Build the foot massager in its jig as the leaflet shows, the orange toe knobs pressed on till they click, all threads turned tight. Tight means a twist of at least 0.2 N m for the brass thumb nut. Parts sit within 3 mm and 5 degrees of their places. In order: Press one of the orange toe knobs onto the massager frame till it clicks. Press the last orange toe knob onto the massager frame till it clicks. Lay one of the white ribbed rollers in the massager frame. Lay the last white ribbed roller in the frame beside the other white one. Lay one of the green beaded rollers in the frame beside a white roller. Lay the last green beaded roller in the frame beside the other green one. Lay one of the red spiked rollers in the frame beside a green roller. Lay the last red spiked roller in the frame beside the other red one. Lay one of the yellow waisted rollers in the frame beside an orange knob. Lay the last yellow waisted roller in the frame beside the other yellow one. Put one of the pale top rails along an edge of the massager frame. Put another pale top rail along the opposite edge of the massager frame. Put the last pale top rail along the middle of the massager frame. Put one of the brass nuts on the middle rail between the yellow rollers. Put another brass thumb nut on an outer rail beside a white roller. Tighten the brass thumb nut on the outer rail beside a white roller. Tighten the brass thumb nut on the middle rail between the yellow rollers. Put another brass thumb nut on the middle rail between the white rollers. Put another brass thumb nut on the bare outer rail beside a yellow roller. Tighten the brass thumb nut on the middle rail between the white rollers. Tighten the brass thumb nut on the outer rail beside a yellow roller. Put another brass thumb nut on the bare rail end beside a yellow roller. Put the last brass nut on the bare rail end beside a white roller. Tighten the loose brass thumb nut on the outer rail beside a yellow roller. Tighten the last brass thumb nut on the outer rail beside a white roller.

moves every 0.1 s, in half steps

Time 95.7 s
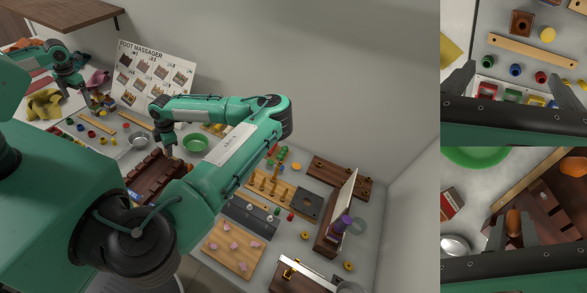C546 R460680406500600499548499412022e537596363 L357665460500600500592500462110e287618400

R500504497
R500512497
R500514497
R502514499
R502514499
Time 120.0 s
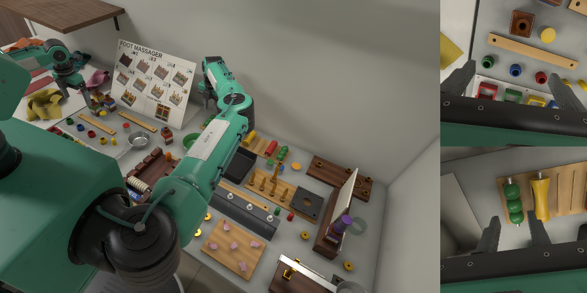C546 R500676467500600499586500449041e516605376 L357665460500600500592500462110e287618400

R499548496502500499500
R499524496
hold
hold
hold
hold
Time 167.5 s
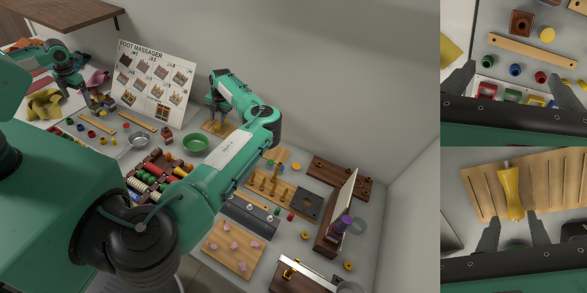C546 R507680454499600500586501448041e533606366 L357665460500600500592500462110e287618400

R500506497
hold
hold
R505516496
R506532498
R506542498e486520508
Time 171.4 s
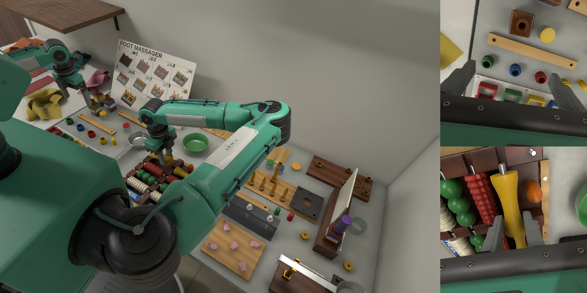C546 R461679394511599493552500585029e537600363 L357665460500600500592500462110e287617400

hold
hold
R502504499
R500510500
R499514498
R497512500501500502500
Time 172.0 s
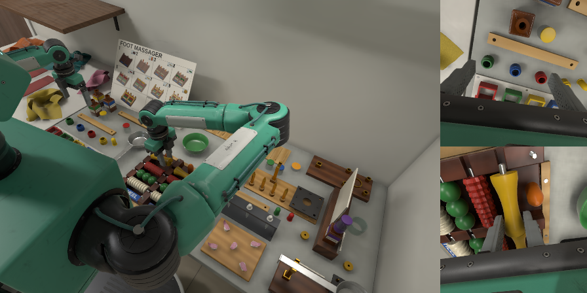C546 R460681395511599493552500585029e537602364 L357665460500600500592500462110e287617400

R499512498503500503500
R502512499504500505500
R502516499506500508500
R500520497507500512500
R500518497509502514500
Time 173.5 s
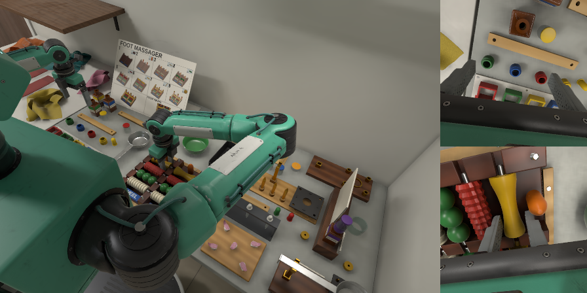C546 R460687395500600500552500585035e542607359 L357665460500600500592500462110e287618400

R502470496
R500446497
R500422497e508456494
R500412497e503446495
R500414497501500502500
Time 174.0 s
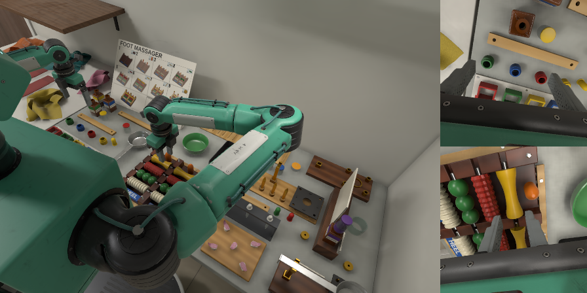C546 R460674395500600500552500585035e543598358 L357665460500600500592500462110e287618400

R500436497
R502458499
R500482497
hold
R500498497
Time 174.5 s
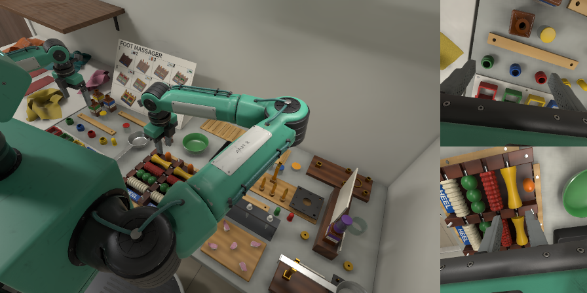C546 R460662395500600500552500585035e544593357 L357665460500600500592500462110e287619400

hold
B499500499
B491502489
B478505472
B464509454
B456510444
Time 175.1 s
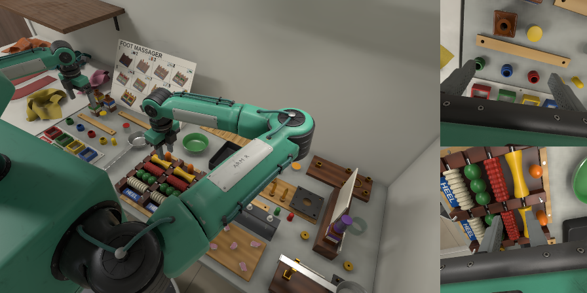C546 R462662388500600500557501582035e543593340 L363666459500600499590500457110e290618402

B456510445
B462508452
B476506469
hold
hold
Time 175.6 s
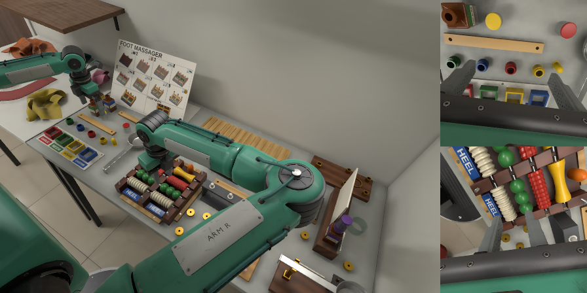C546 R464662362500600501569500572035e538593308 L377665448500600500582500443110e297619405

hold
hold
hold
hold
hold
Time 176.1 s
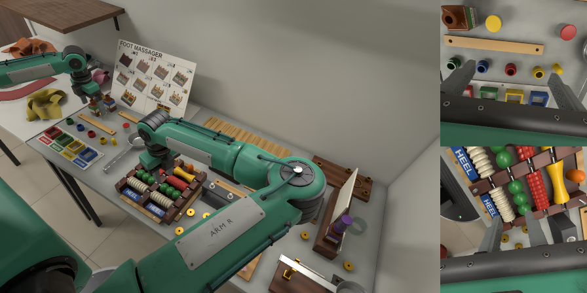C546 R465662363500600500569500572035e539593309 L377665449500600500582500443110e297618405

R503500500
hold
hold
R514498496 L500498497500484500494
R534498496500498500500 L501498498500464500481
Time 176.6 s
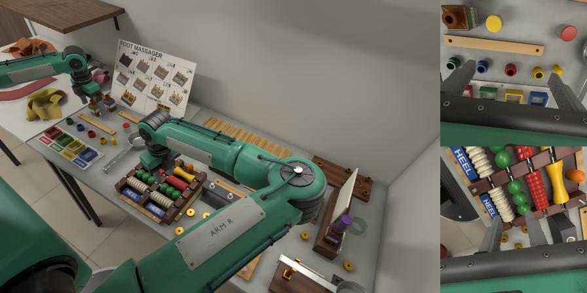C546 R466662363500600500569500572035e539593308 L377665449500600500585500447105e297619405

R565496499500494500500 L501500498500442500500
R594496499500492500500 L501500498500426500487
R612494498500490500500 L501502498500420500500
R621494497500490500500e535502428 L501502498500418500487
R622494498501490498500e531496427 L500502500500418500500
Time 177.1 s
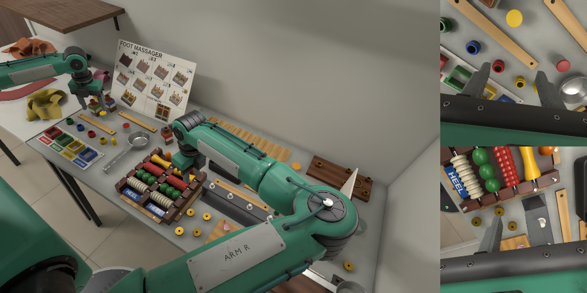C546 R490661363499600500564501577035e548594292 L378666450500600500600500508065e297620405

R625496498501490498500e526500433 L500500500500416500487e505504504
R622496498500490500500e520510444 L502502501500418500500
R622496498500490500500e517506447 L502502501502420501489
R621502497501490498500e511508460 L501510498500422500500
R615508498501490498500e509510466 L501514498501430498500
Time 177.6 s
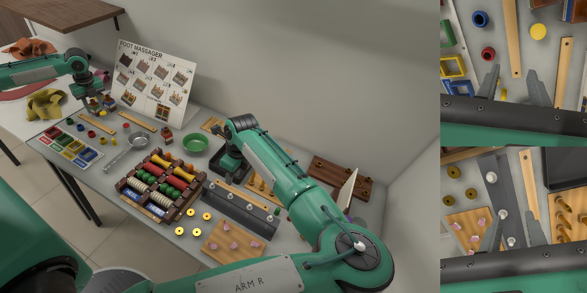C546 R523661363499600500556500583035e554595276 L378668450500600500568500574041e297620405

R599526498501492498500e506518479 L501532498501456498500
R581544499501494498500e504526488 L500552497500480500500
R547564499e502530501 L500552497
R517574498e499530507 L500540497
R501564498 L498522499
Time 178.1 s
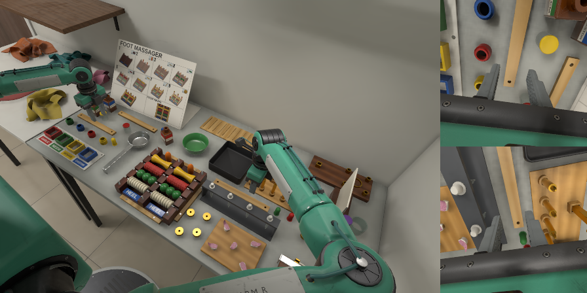C546 R540674363500600500552500585035e555601273 L378679450500600500551500586041e297623404

R498542499
R498518499
R500504497500500500500
hold
hold
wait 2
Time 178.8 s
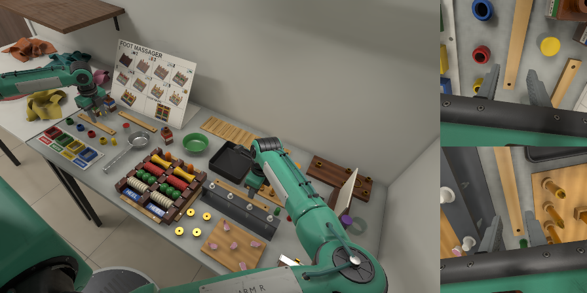C546 R540679363500600500552500585035e554603274 L378680450500600500551500586041e297624404

L500496497
L501494496
hold
L500498497
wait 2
R498512499 L498510499500498500500
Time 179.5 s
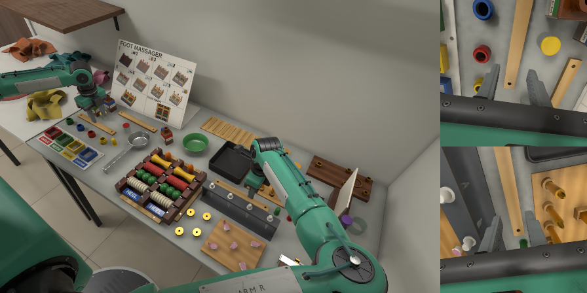C546 R540679364500600500552500585035e554603274 L378680450500600500551500586041e297623404

R498526499500498500500 L497526500
R498544499 L499544502
R498554499 L500554500
R498550499 L500552497
R500534497 L500536497
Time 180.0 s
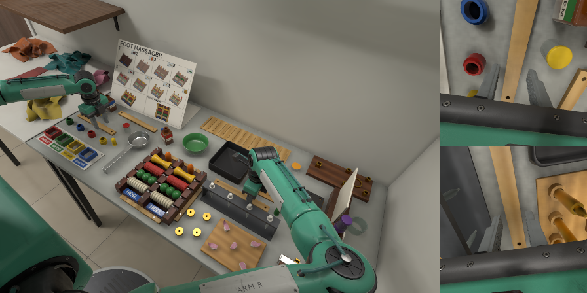C546 R539691364500600500551500586035e554609276 L378691451500600500551500586041e298627404

R500518497 L500518497
R500508497500500500465 L500506497500500500460
hold
hold
hold
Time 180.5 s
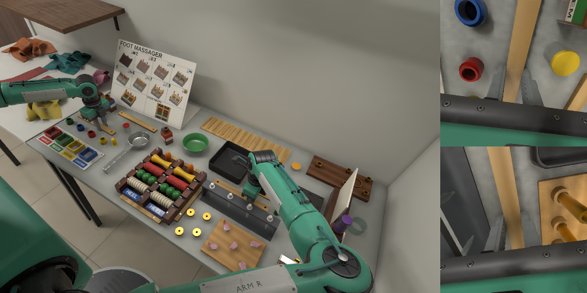C546 R539693364500600500551500586023e554610276 L377694451500600500551500586023e298628403

hold
hold
R500482497e500488503 L501482498
R500460497e501480498 L501460498
R501424498e503464493 L498426499
R500398497e505458491 L498400496
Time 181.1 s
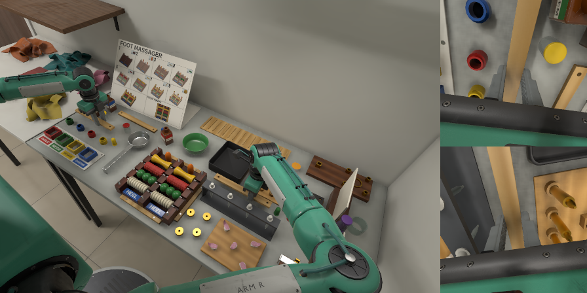C546 R540683364500600500551500586023e554606275 L378684451500600500551500586023e298625404

R497386497e500454490 L501388496
R490394497500506500500e500456497 L506390489500506500500
R461422491500528500500e498466499 L526416462500524500500
R428448488500552500500 L550438432502544501500
R401476482499572502500 L567464408502560501500
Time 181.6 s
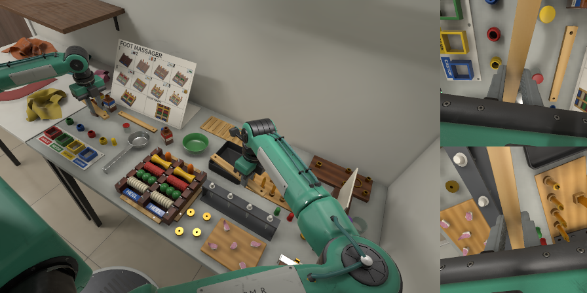C546 R531662362500600500567499574023e554596273 L383662443500600500564500577023e299621406

R387490481499582502500 L575478398500566500500
R383504480499584502500e492492532 L578492394499570502500
R380508480500584500500 L580498392499570502500
R380510480499586502500 L579500389500572500500e573524531
R384510481499586502500 L577498392498570499500e579504533
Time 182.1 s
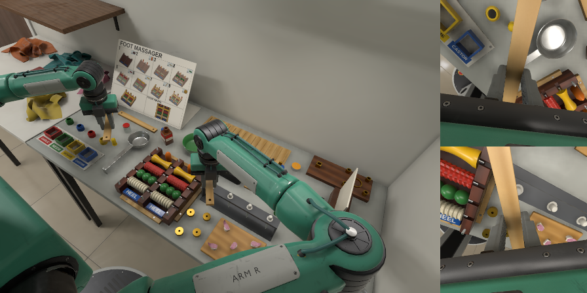C546 R498663357500600500600500500023e552594282 L406660413500600501599500517023e314626413

R387510481499584502500 L577500392498568499500e589498533
R393510480500578500500 L578504394500568500500e599494534
R417508485502560501500 L576516397500566500500e603496529
R448504488502538501500 L567530408499560502500e597508520
R477500494500520503500 L553554425497548500500
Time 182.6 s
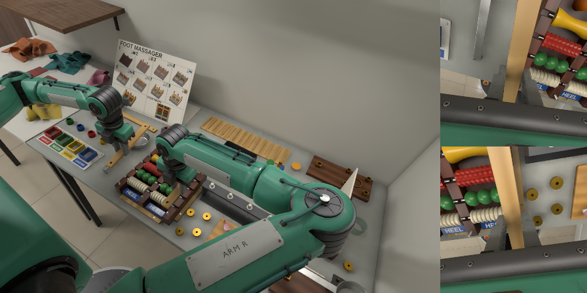C546 R477665354500600500586500449023e547594295 L425665388499600501591501459023e339626421

L538568446498534499500
R498498499500500500500 L520564469500518497500
L506544489501506498500
R498498499 L500522497
L498506499500500500500
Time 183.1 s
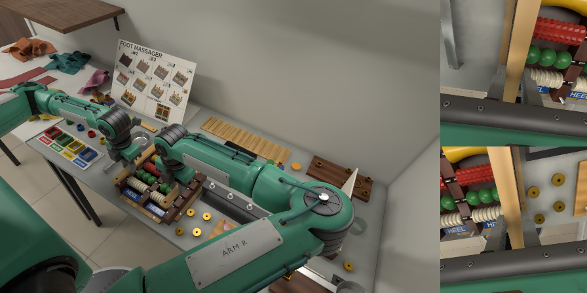C546 R476665354500600500586500448023e546594296 L429677382500600500586500449023e345633419

hold
hold
L500502500504500498500
L502506501505502497500
L502508501
L500506500500500500500
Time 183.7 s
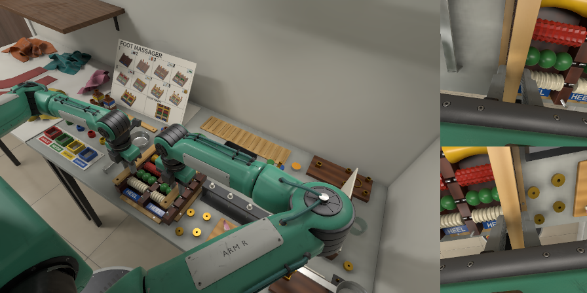C546 R476665354500600500586500448023e546594296 L429679383501600502585500448023e345634419

L498504499
L498502499500498500500
L498502499500496500500
L498504499
L498506499497500500500
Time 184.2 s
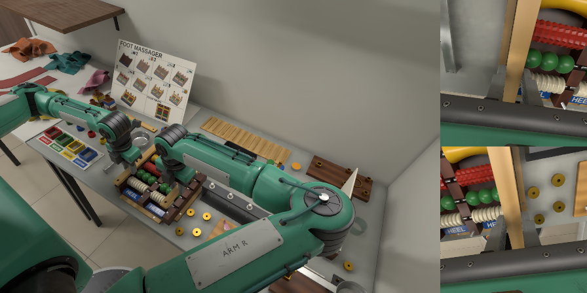C546 R477665354500600500586500448023e546594296 L429680383501600502586500450023e345635419

L498510499
L498512499496500502500
L500514497497500503500
L500508497497500503500
hold
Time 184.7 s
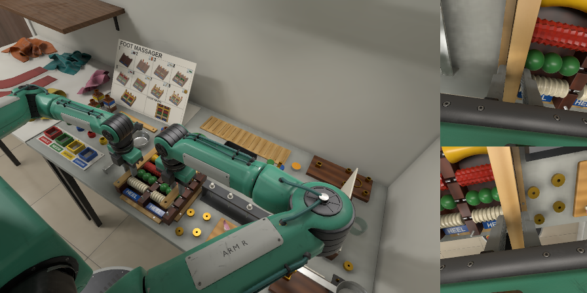C546 R477665354500600500586500448023e546594296 L429683383499600499586500449023e344636418

L500500500
hold
R498500499 L500500500500500500510
R498508499 L500500500500500500505
R500520500
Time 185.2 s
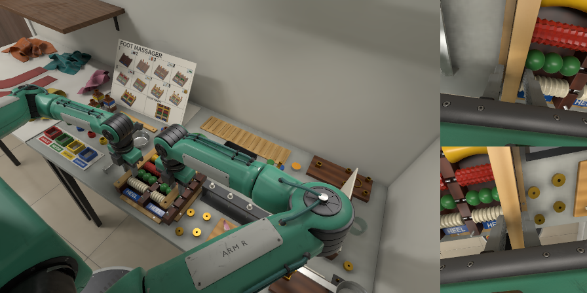C546 R476666354500600500586500448023e546594296 L429683383499600498586500449028e344636418

R501538498 L500498500
R500550497 L500492500
R500544497 L500478500
R498528499 L498462499
R497512497 L497436497
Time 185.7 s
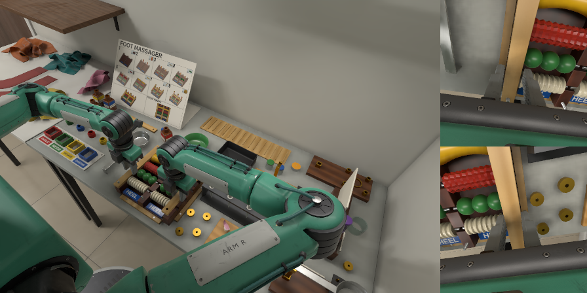C546 R477676354500600500586500448023e546600297 L429679383499600499586500449028e345634419

R500504497 L497416503500496500500
L496418533500478500500
L494436567502458501504
R498498499 L490456602502440501500e461464504
L487476621502428501505
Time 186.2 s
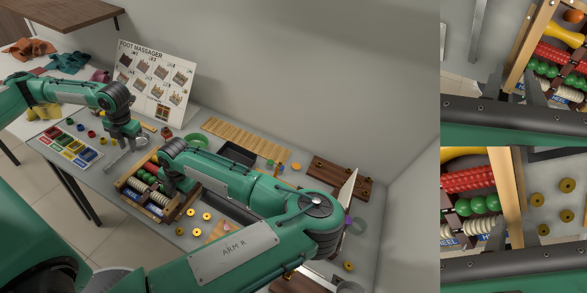C546 R477677354500600500586500448023e546601297 L428662396499600499597501474032e341625421

L488490629503422500500
L488496629503422500500
L488498629501422498500
L488500629503422500504
L489504628502422501500
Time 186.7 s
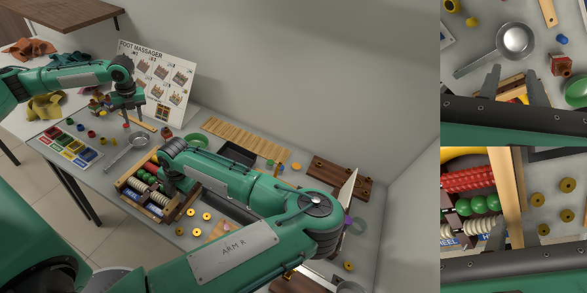C546 R476677354500600500586500448023e546601297 L424660431500600499590501544038e334623420

L490510621503426500500
L491524613503432500500e516502503
L489540599503440500500e519506502
L495560563503462500500
L499576527503482500503
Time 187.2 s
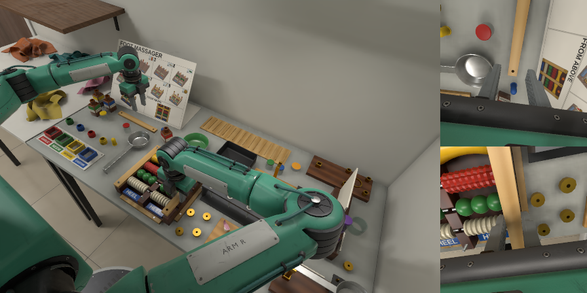C546 R476677354500600500586500448023e546601297 L422668458500600499553501585038e337624421

L501568506
L501548498
L501522496
hold
hold
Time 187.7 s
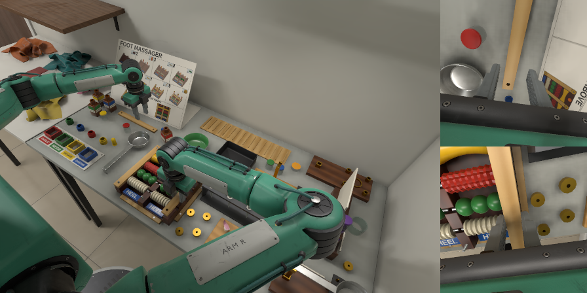C546 R476677354500600500586500448023e546601297 L422680459500600500551500586041e337629419

hold
hold
hold
R498504499504500498500 L500510497
R498508499508498496500 L500524497
R498508499 L500544497
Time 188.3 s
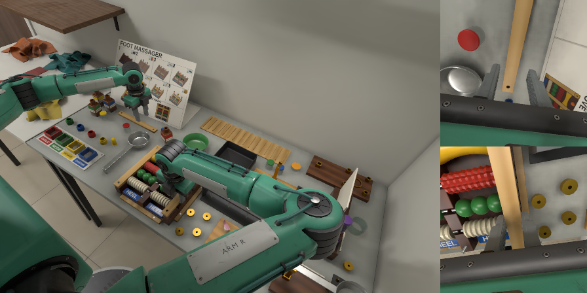C546 R476678354501600503586500449023e546601297 L422682458500600500551500586041e337630419

R500506497500498500500 L501554496
R501504498499500502500 L501550496
R501502498499502502500 L500534497e508508499
R501502496 L500518497500500500500
R501504496500502500500 L498504499500500500460
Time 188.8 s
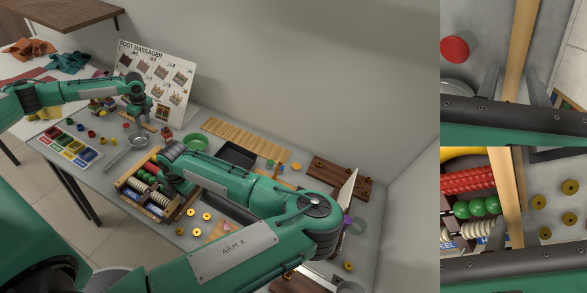C546 R477680354501600502586500448023e546602297 L422693458500600500551500586041e338633418

R503506497500502500500 L500500497
R501510498499500502500
R500514497496500502500 L501498498
R500514497496500502500
hold
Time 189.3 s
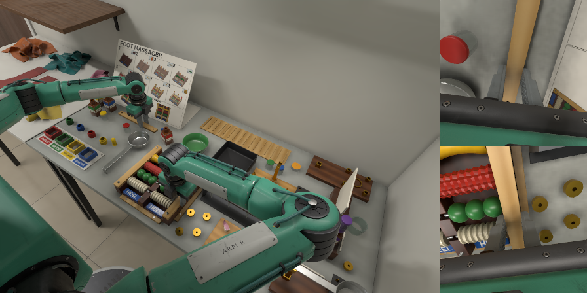C546 R477683354500600500586500448023e546604297 L422693458500600500551500586023e338633418

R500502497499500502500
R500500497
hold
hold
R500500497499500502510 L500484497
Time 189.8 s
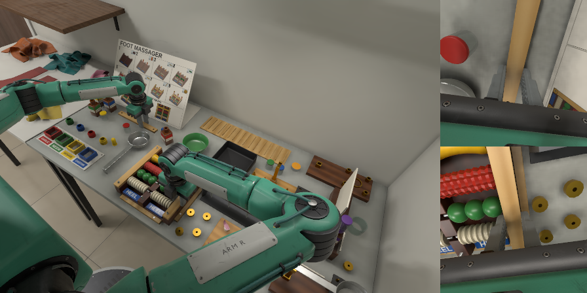C546 R477683354499600500586501448026e546604297 L422693458500600500551500586023e338633418

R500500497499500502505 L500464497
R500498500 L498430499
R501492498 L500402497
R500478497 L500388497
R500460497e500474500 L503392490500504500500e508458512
